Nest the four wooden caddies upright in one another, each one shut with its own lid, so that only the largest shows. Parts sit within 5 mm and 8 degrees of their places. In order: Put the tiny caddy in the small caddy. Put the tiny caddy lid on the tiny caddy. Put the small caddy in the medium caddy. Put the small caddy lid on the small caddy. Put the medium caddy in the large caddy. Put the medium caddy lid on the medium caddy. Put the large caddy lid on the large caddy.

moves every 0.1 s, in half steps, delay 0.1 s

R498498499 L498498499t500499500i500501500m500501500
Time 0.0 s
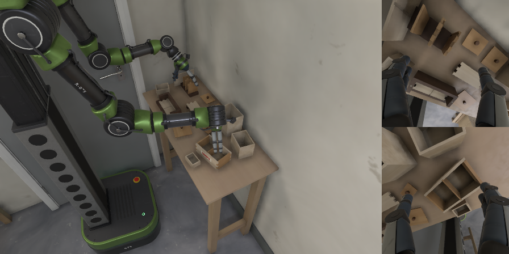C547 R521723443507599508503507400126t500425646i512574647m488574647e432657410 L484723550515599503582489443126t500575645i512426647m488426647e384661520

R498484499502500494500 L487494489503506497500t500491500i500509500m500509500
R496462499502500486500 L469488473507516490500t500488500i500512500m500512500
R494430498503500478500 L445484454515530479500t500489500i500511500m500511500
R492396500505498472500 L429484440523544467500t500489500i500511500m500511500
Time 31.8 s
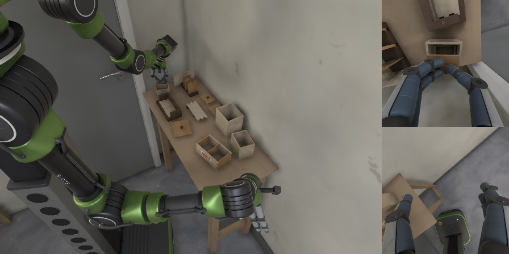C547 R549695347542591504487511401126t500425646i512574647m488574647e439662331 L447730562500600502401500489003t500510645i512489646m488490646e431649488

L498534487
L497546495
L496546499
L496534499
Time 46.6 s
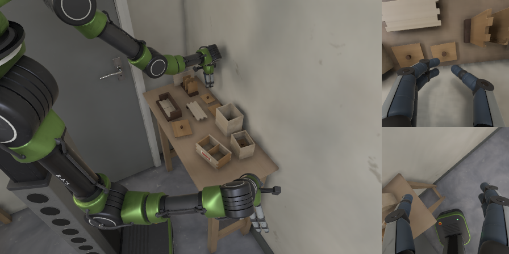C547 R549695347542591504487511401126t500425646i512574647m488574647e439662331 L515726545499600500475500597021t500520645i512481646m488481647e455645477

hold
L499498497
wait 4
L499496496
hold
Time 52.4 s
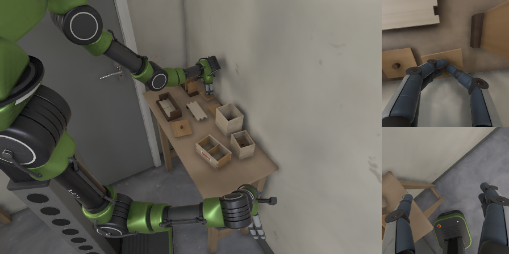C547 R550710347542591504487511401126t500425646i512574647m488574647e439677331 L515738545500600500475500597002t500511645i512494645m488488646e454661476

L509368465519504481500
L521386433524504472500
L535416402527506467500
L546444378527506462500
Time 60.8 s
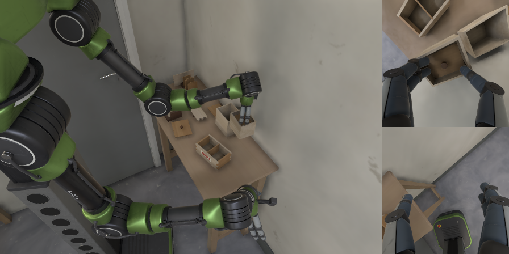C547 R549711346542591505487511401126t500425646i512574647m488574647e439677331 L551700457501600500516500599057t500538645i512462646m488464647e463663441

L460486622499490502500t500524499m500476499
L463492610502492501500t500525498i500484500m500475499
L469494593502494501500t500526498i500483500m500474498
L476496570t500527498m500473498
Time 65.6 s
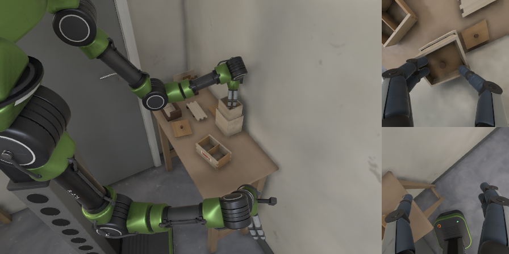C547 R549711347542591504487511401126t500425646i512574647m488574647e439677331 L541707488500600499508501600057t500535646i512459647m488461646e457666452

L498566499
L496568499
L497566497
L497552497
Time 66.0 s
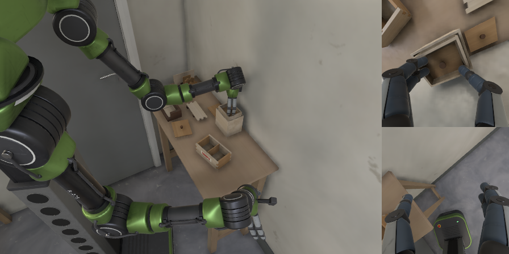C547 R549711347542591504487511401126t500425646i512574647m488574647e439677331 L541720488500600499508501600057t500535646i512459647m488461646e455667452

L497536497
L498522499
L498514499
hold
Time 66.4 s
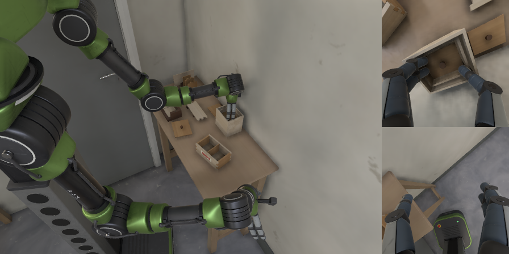C547 R549711347542591504487511401126t500425646i512574647m488574647e439677331 L541727487500600499508501600057t500535646i512459647m488461646e455667451

L498502499
hold
Li500472497
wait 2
Lt500505501i500499501m500494501
Lt500498500i500510500m500508500
Lt500496500i500511500m500511500
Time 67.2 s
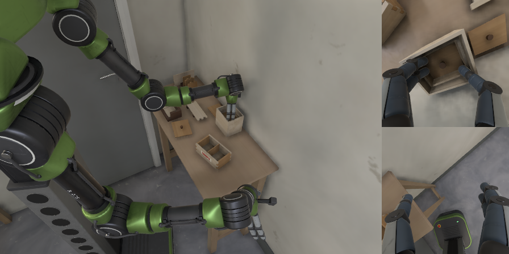C547 R549711347542591504487511401126t500425646i512574647m488574647e439677331 L541727487500600499508501600057t500534646i512459647m488461647e455667452

L499500497t500495500i500512500m500512500
Lt500494500i500505500m500505500
Li500506500m500504500
Lt500495499i500504499m500503499
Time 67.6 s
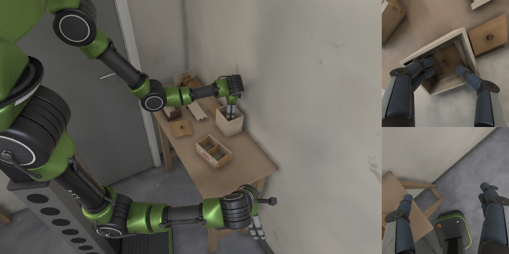C547 R550711347542591504487511401126t500425646i512574647m488574647e439677331 L541727487500600499508501600041t500529646i512470647m488472647e455667451

Lt500499500m500502500
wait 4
L498492499
L496482499
L496468499
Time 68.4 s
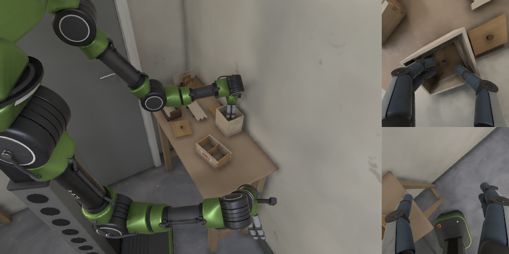C547 R549711347542591504487511401126t500425646i512574647m488574647e439677331 L541727487500600499508501600036t500527646i512474646m488474647e455667451

L496456499
L498450499
L498456499
L498470499
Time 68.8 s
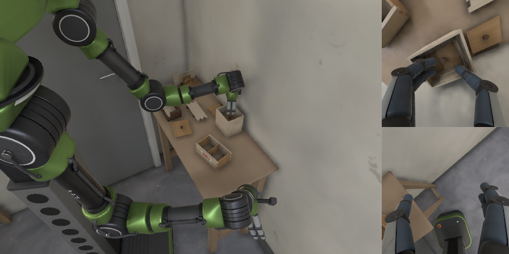C547 R549711347542591504487511401126t500425646i512574647m488574647e439677331 L541722487500600499508501600036t500527646i512474646m488474647e455667451

L498482499
L498492499
hold
hold
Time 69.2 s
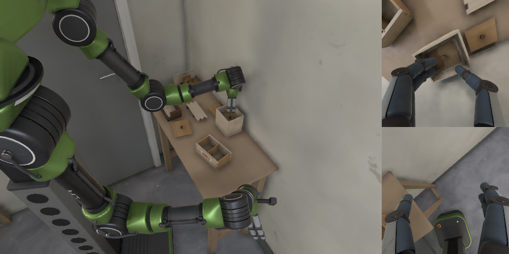C547 R549711347542591504487511401126t500425646i512574647m488574647e439677331 L541717487500600499508501600036t500527646i512474646m488474647e455667451

L486500525502496492500t500496500i500502501m500503500
L475500553507492485500t500494500i500504501m500505500
L457500589513484473500i500504500m500505500
L446504613516476467500t500496500i500506500m500505500
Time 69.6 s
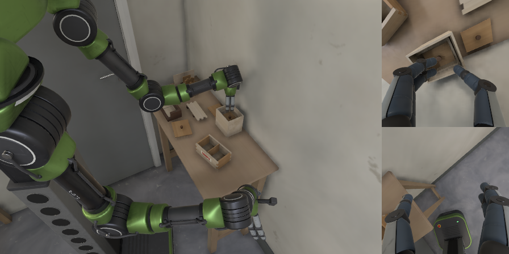C547 R550711346542591505487511401126t500425646i512574647m488574647e439677331 L539717492505600501505498600030t500523646i512476647m488477647e453668452

L441516628511470478500t500496499i500503499m500502499
L444532625504470495500t500498500i500503500m500502500
L461558599491472514500
L477580566483476526500
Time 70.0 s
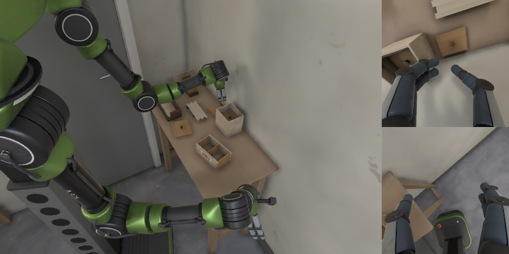C547 R549710347542591505487511401126t500425646i512574647m488574647e439677331 L530721513514599508489494599022t500520645i512480646m488480646e445671456

L489592534484482524500
L494588513490490518500
L495572503
L494550498499498502500
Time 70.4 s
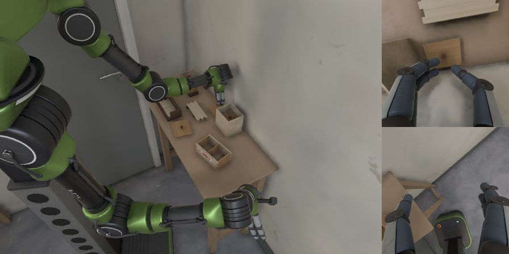C547 R550711347542591504487511401126t500425646i512574647m488574647e439677331 L529734519502600501480500598022t500520646i512481647m488481647e454665463

L495528496
hold
hold
L500500500
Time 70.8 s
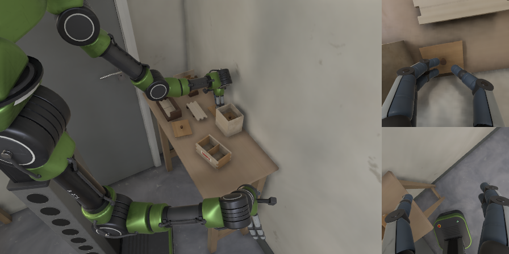C547 R549710347542591504487511401126t500425646i512574647m488574647e439677331 L528741519501600500479500598022t500520646i512481647m488481647e456664464

hold
L498498499
L496504499
L495514496499498502500
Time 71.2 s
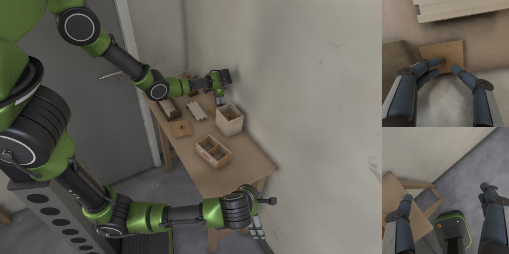C547 R549711347542591504487511401126t500425646i512574647m488574647e439677331 L528741519501600500479500598022t500520646i512481647m488481647e456664464

L495522496
L497526497
L497524497
L499518497
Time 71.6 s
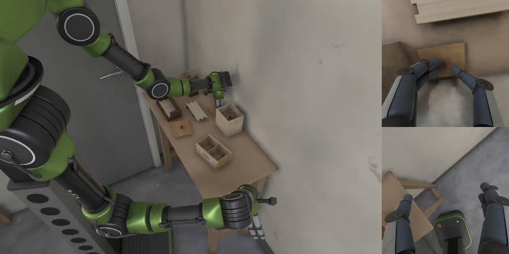C547 R549711347542591504487511401126t500425646i512574647m488574647e439677331 L528745518500600500478500598022t500520646i512481647m488481647e458663465

L499510497
hold
hold
hold
Lt500501500
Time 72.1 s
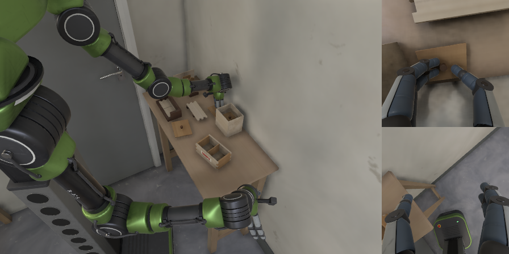C547 R549710347542591504487511401126t500425646i512574647m488574647e439677331 L528747518500600500478500598022t500520646i512481647m488481647e459662465

hold
L496500499
hold
L496500499
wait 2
Lt500495500i500505500m500505500
hold
Lt500495500i500505500m500505500
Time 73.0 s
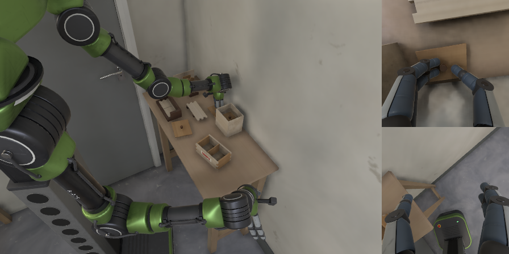C547 R549710347542591504487511401126t500425646i512574647m488574647e439677331 L528747518500600500478500598019t500519646i512483647m488483647e458662465

Lt500495500i500505500m500505500
Lt500495500i500505500m500505500
Lt500495500i500505500m500505500
Lt500495500i500506500m500500499
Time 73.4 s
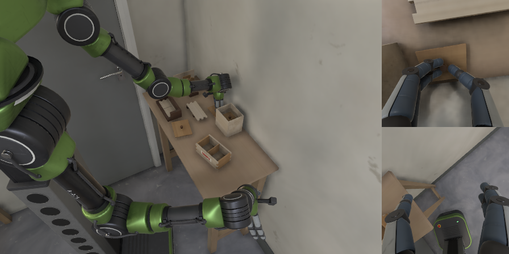C547 R549710347542591504487511401126t500425646i512574647m488574647e439677331 L528747518500600500478500598008t500513646i512488647m488487647e458662465

Lt500497500i500501500m500499500
Lt500497499i500502499m500503499
Lt500494497i500504498m500507498
L498492499i500505498
L499474497t500494497i500506498m500507498
L498440499501500498500
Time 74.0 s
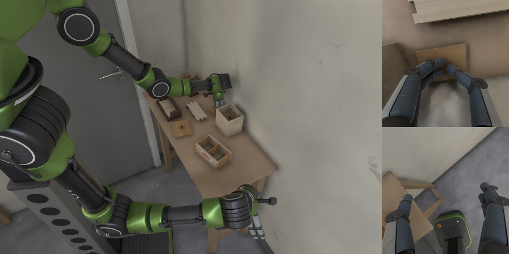C547 R549711347542591504487511401126t500425646i512574647m488574647e439677331 L528747518500600500478500598004t500510645i512490647m488489647e458662465

L498400499501500496500
L497378497507500490500
L498370493515500478500
L505382470517500472500
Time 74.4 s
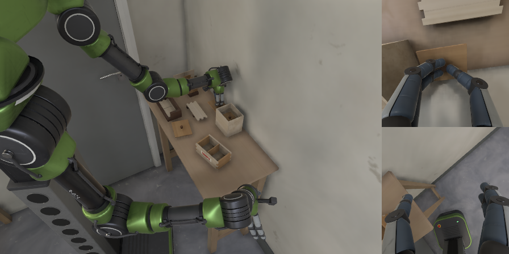C547 R549710347542591504487511401126t500425646i512574647m488574647e439677331 L528734518502600501478499598003t500510645i512491647m488489647e454666463

L520394441515500473500
L541418410504500487500
L556448388495500503500
L562474383486500517500
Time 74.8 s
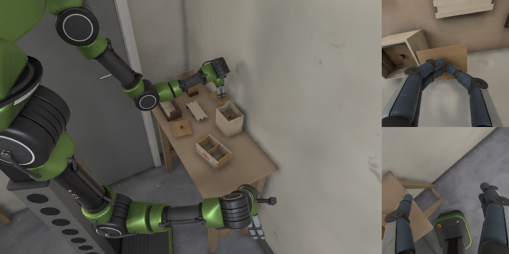C547 R549710347542591504487511401126t500425646i512574647m488574647e439677331 L530717513515598509478494597003t500510645i512491647m488489647e446670456

L557490392483500526500
L546496412486500525500
L530500436490500518500
L517500459
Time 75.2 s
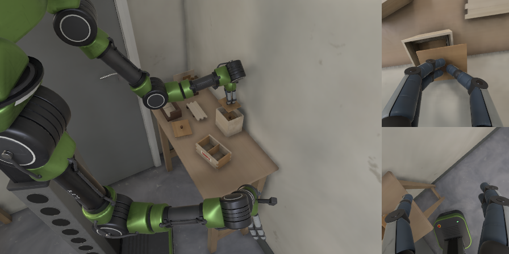C547 R550711347542591504487511401126t500425646i512574647m488574647e439677331 L541713493504600502478499598003t500510645i512491647m488489647e458665453

hold
L500498492499500502500
hold
hold
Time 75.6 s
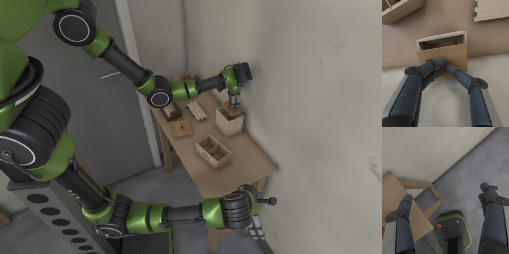C547 R549710346542591504487511401126t500425646i512574647m488574647e439677331 L543713487500600500478500598003t500510645i512491647m488489647e462663452

hold
hold
hold
hold
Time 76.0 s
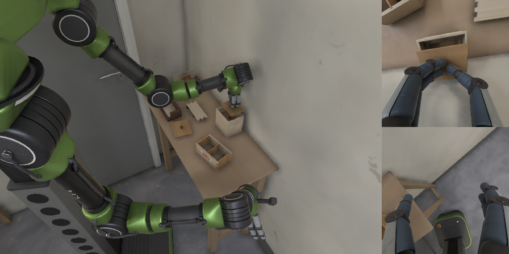C547 R549711347542591504487511401126t500425646i512574647m488574647e439677331 L543713487500600500478500598003t500510645i512491647m488489647e462663452

L497498501
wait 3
L489506496496500499500
L481512494495498496500
L479520493
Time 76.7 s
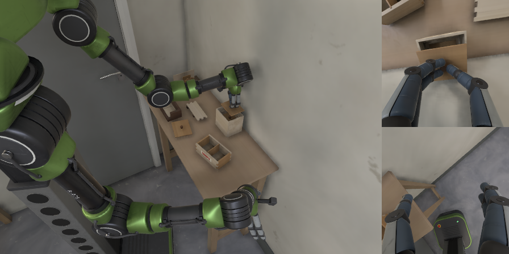C547 R549711347542591504487511401126t500425646i512574647m488574647e439677331 L543713487500600500478500598003t500510645i512491647m488489647e462663453

L485524495
L492536498498498499500
L498548499
L501546498
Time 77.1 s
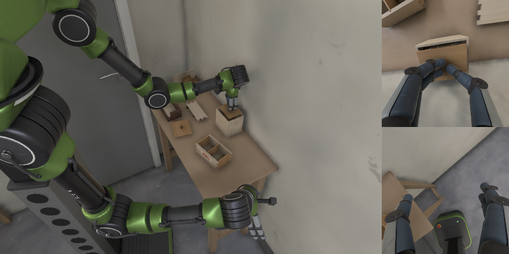C547 R549710347542591504487511401126t500425646i512574647m488574647e439677331 L540718487501600498477503597003t500510645i512491647m488489647e459665452

L501534498500498500500
L498522499
L496514499
hold
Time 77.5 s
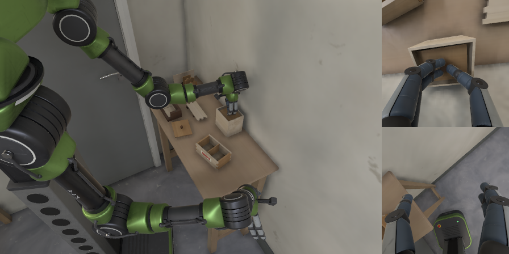C547 R550711347542591504487511401126t500425646i512574647m488574647e439677331 L541724486501600497476503597003t500510645i512491647m488489647e460664452

L496502499501502498500
L496498499501504498500
L494498500500506500500
hold
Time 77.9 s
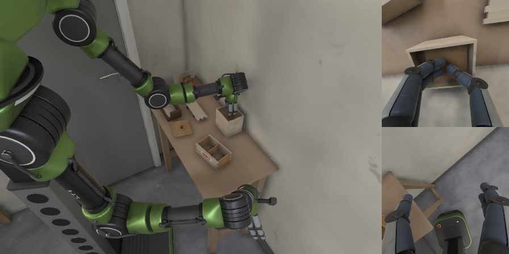C547 R549711347542591504487511401126t500425646i512574647m488574647e439677331 L540726486502600497477503597003t500510645i512491647m488489647e459665452

hold
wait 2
L499498497t500495498i500503498m500504498
Lt500501499i500498499m500500499
L499496497t500507500i500493500m500494500
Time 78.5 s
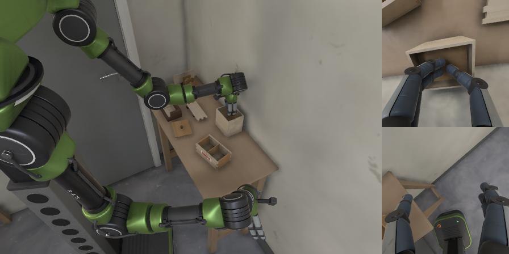C547 R549711347542591504487511401126t500425646i512574647m488574647e439677331 L540726486501600497479503598003t500510645i512491646m488489647e458665452

L497490497t500509500i500491500m500493500
L497468497t500508501i500491501m500493500
L492444500501500498500t500504500i500495500m500496500
L466434500505500489500t500501500i500498500m500499500
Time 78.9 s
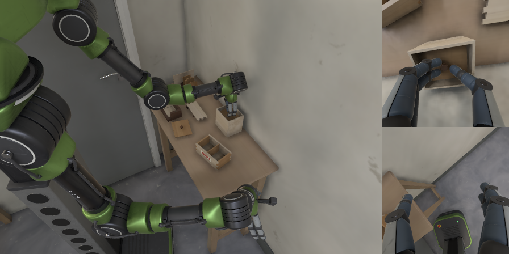C547 R549711347542591504487511401126t500425646i512574647m488574647e439677331 L540724486501600497478503598018t500518645i512483646m488483646e458665452

L435442499511500478500
L404464497518500464500
L386484496523498453500
L369500497526498450500
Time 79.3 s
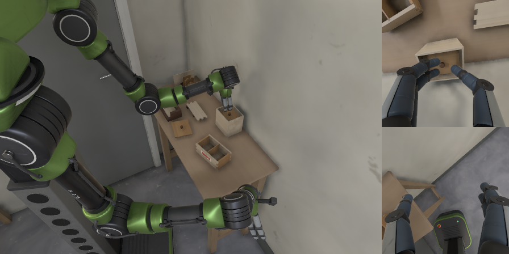C547 R550711347542591504487511401126t500425646i512574647m488574647e439677331 L534715486509600501479501598020t500519645i512481646m488482646e446672449

L359506496524498455500
L348510496520498471500
L346512498512498489500
L348518498500498515500
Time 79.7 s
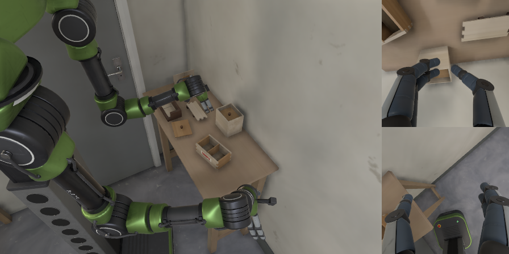C547 R549710346542591505487511401126t500425646i512574647m488574647e439677331 L511715486536592516477493597020t500519645i512481646m488482646e411678442

L355530501486498538500
L378558502474498555500
L405586502468498561500
L441602500472500548500
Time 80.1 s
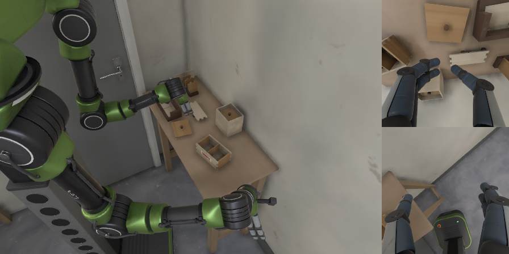C547 R549710346542591505487511401126t500425646i512574647m488574647e439677331 L486720486522597512477493597020t500519645i512481646m488482646e396677437

L470602501482500530500
L487582500
L494560498
L496532499
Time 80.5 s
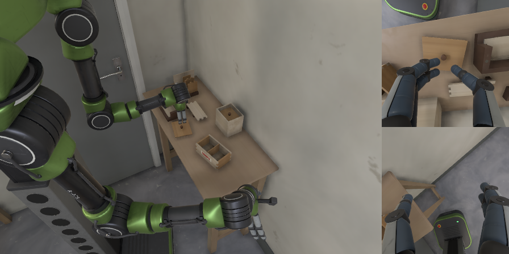C547 R550711347542591504487511401126t500425646i512574647m488574647e439677331 L479737486500600500477500597020t500519645i512481646m488482646e402678438

L498514499
L500504500
hold
hold
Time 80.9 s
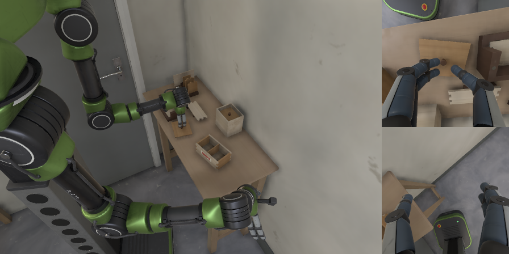C547 R549710346542591505487511401126t500425646i512574647m488574647e439677331 L478741486500600500477500597020t500519645i512481646m488482646e402678438

hold
L496508499t500501500m500499500
L495520496
L495528496
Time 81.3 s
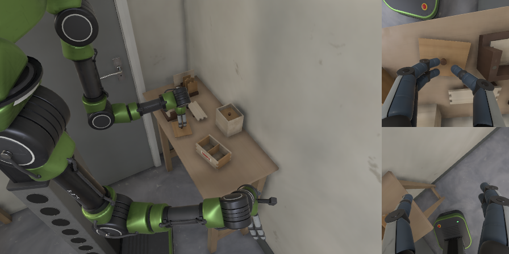C547 R549711347542591504487511401126t500425646i512574647m488574647e439677331 L479741486500600500477500597020t500519645i512481646m488482646e402678438

L497528497
L498522499
L498516499
hold
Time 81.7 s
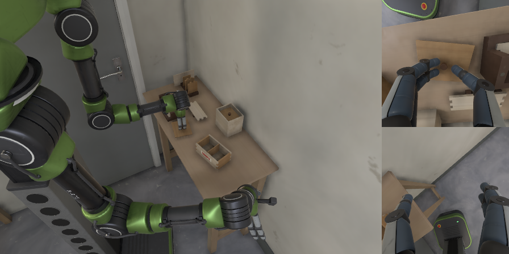C547 R549711346542591504487511401126t500425646i512574647m488574647e439677331 L478746486500600500477500597022t500520645i512481646m488481646e402678438

hold
hold
Lt500497500i500504500m500504500
Lt500496500
Li500504500m500504500
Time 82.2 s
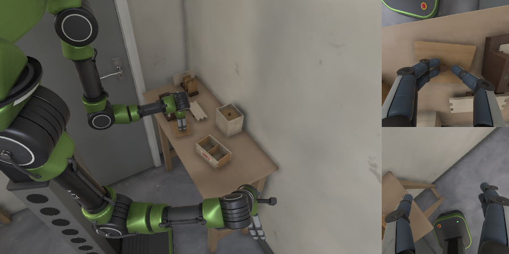C547 R549711346542591504487511401126t500425646i512574647m488574647e439677331 L478747486500600500477500597021t500520645i512482646m488482646e402678438

Lt500496500i500505500m500505500
Lt500496500
Lt500496500i500505500m500505500
Lt500496500i500505500m500505500
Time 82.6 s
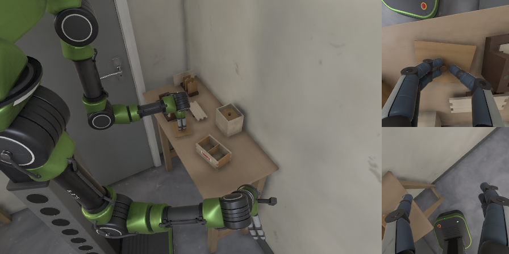C547 R549711347542591504487511401126t500425646i512574647m488574647e439677331 L478747486500600500477500597010t500515645i512487646m488487647e402678438

Lt500496500i500505500m500505500
Lt500501500i500505500m500499500
Lt500499500i500503500m500501500
Lt500496498i500502498m500504498
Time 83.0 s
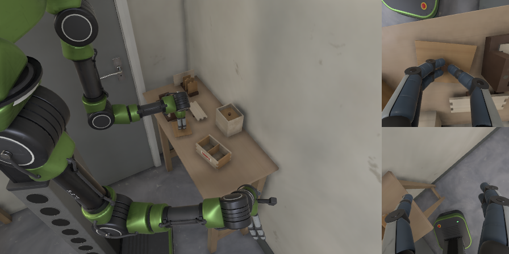C547 R549711346542591505487511401126t500425646i512574647m488574647e439677331 L478747486500600500477500597006t500513646i512492647m488489647e402678438

Lt500493498i500502498m500506498
L499496502t500494498m500505498
L500480500t500495498
L498456499501498498500
L498416499503498497500i500503499
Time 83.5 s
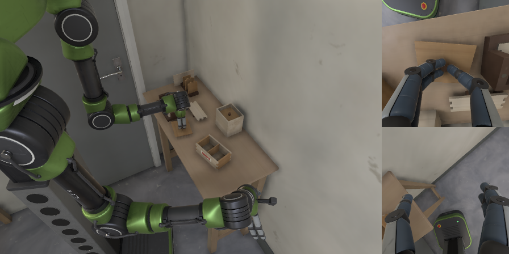C547 R549711347542591504487511401126t500425646i512574647m488574647e439677331 L478746486500600500477500597004t500512645i512492646m488490647e402678438

L498382499505496491500
L505362497515494478500
L514360496525492462500m500505498
L545378497529488448500t500495498i500504499m500506498
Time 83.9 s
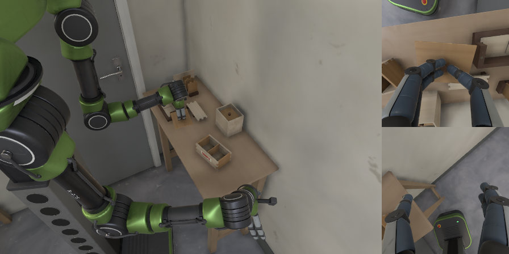C547 R549711347542591504487511401126t500425646i512574647m488574647e439677331 L479730486505600503475498597004t500512645i512492646m488490647e399678437

L580400498526488443500
L615432502514486454500
L635458505503486470500t500494498
L645478506491486489500
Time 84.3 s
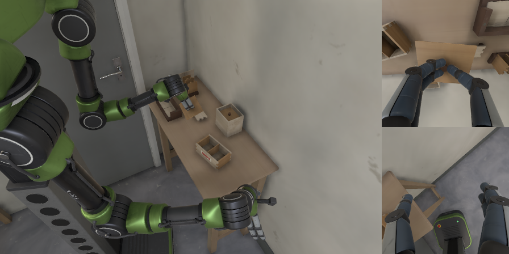C547 R549710346542591505487511401126t500425646i512574647m488574647e439677331 L493711486534592519466493594003t500512645i512492646m488490647e396677438

L647488504484488503500
L639494506478488523500
L628494505474490536500
L616494505476490545500
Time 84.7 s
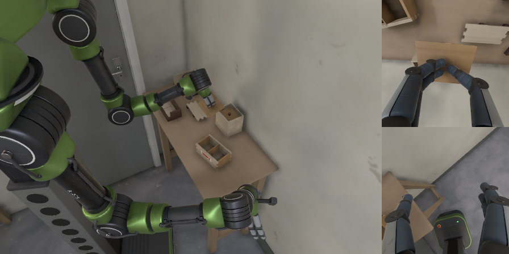C547 R550711347542591504487511401126t500425646i512574647m488574647e439677331 L518710487529595513459500591003t500511645i512492646m488490647e422678444

L606496504478492543500
L587502502482494536500
L570508503488496526500
L546514502493496515500
